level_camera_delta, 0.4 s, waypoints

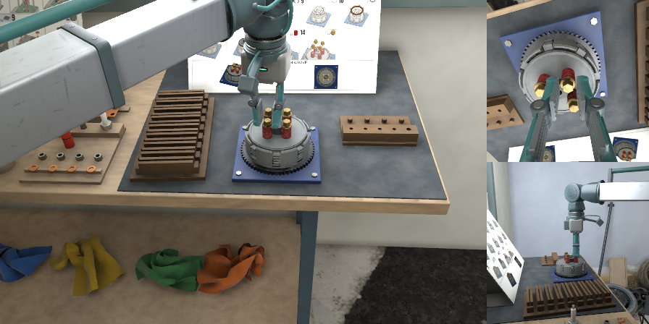R 17 477 656, 0 100 0, -96 0 28, 20. Base. Camera 581, -3 66 75, 100 5 0

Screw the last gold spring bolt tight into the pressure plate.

R500500499500384500500 B500500500
